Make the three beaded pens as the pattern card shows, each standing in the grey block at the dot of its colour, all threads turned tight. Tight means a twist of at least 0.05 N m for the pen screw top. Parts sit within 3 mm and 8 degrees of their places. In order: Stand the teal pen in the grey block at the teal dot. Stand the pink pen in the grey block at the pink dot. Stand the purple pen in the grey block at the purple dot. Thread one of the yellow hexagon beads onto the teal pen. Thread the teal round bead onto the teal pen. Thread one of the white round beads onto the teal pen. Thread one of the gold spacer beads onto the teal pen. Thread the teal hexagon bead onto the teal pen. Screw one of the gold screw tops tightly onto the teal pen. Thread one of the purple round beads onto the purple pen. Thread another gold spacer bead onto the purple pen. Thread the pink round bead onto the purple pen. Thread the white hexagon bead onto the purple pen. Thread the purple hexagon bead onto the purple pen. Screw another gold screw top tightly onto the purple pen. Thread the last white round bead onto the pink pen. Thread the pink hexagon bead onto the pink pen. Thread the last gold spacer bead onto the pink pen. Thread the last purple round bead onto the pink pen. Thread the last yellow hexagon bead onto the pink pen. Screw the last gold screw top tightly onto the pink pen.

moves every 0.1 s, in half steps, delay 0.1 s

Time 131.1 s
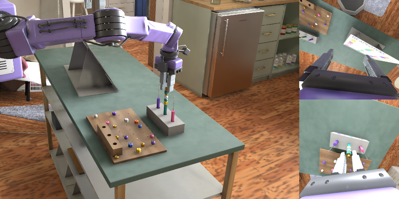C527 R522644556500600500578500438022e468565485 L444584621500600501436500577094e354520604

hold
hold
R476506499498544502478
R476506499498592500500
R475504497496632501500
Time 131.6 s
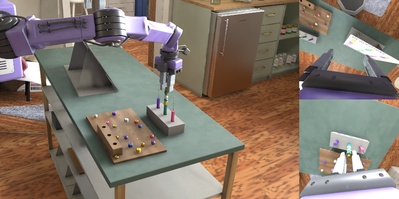C527 R521644556500600500576500435021e468565485 L444584621500600501436500577094e354520604

R475506497496648501500e496504571
R477506497496654501500e496508571
R477506495496654503500
R477506493496654503500
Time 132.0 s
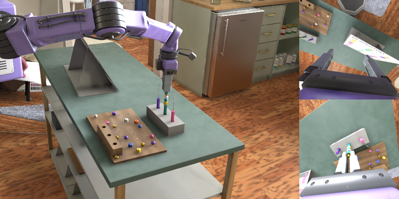C527 R521644556500600500496500400012e467560488 L444584621500600501436500577094e354520604

R475506494496654503500
R475508494494654501500
R475508494494654501500e493512576
R475508494494656501500e495518576
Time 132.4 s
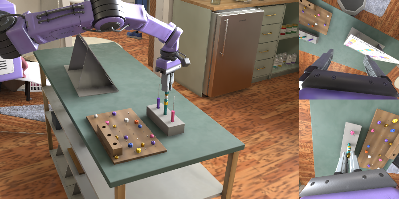C527 R522644556500600501428500431012e466556491 L444584621500600501436499577094e354520604

R475508492496656503500
R475510492496656503500
R475510492496656503500
R475510492494656503500
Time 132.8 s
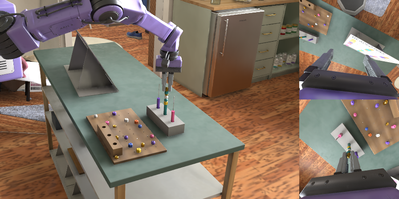C527 R522644556500600500401500511012e464551495 L444584621500600501436500577094e354520604

R475510492494656503500
R475512492494656503500e492532574
R474512490494656503500e494536570
R474512490496656503500e498540567
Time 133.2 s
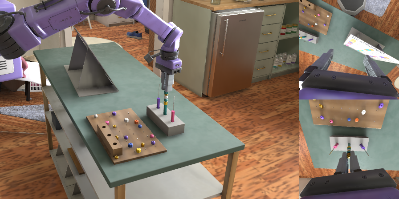C527 R522644556500600500455500589012e460546503 L444584621500600501436500577094e354520604

R474512488496656503500
R474512490496656503500
R474514488494658503500
R474514488494658503500
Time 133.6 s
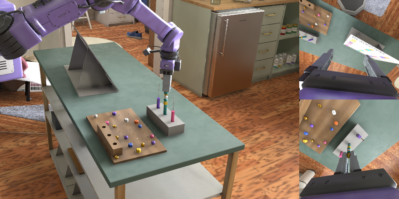C527 R521644556500600500529500596012e458544507 L444584620500600501436499577094e354520604

R474514488495658505500
R476514487497658505500e500554557
R476514487496656503500e505556550
R476514485494648503500
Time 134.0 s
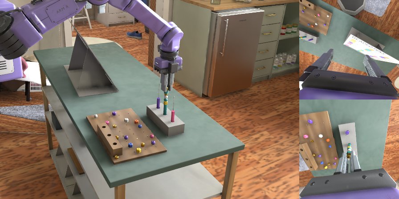C527 R521644556500600500592500539013e454543514 L444584621500600501436500577094e354520604

R476514485495634505500
R476514485497614505500
R478514485497594505500
R475514483497564505500
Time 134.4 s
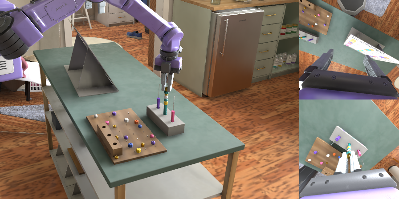C527 R521644556500600500594500465013e452543519 L444584621500600501436499577094e354520604

hold
R475514483
hold
hold
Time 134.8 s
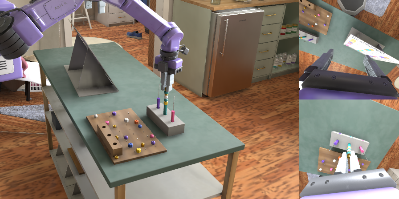C527 R521644556500600500581500441012e451543521 L444584621500600501436500577094e354520604

hold
hold
hold
R476512485
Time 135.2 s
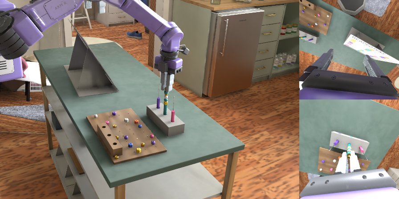C527 R521644556500600500581500441012e451543521 L444584621500600501436500577094e354520604

hold
hold
R476512485497502505510
hold
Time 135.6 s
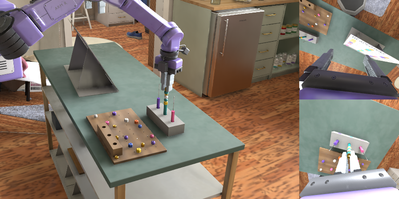C527 R522644556500600500581500441012e451543521 L444584621500600501436500577094e354520604

hold
hold
hold
hold
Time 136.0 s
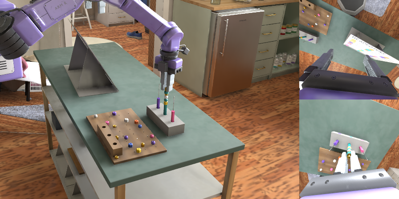C527 R522644556500600500580500440023e450543521 L444584621500600501436500577094e354520604

hold
hold
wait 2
R475514483499494504500
R475508483499460506500
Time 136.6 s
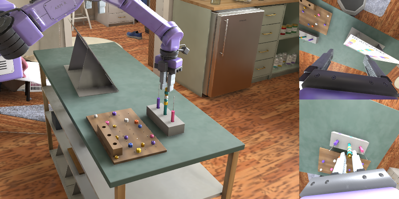C527 R521644556500600500581500441022e450543521 L444584621500600501436500577094e354520604

R475502483499422506500
R471494484499392504500
R467488481499378504500
R458482478498372502500
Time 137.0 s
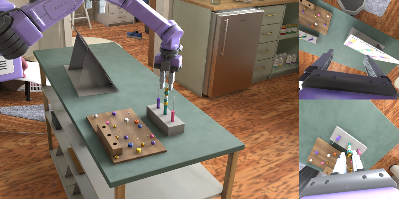C527 R521642556500600500598500478022e451542518 L444584621500600501436500577094e354520604

R451482471498370502500
R452496458498370502500
R456516446498372502500e534522459
R461536437498372502500e544534453
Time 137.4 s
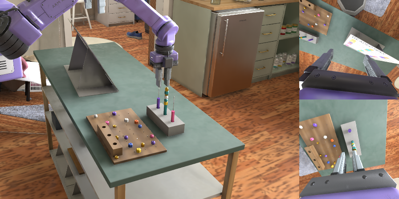C527 R516638552501600500588499547022e450535511 L444584621500600500436500577094e354520604

R468546432498372502500e547544451
R478552432498370500500e550554454
R486554433500370500500
R490554433500370500500
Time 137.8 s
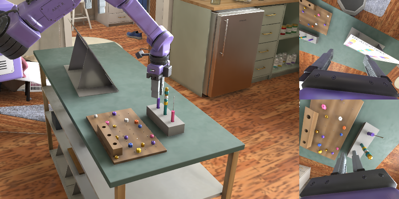C527 R512646542500600500535500593022e454535499 L444584620500600501436500577094e354520604

R492556430500372500500
R494556428500372498500
R494556430498372498500e542580454
R494556428498372498500e538582454
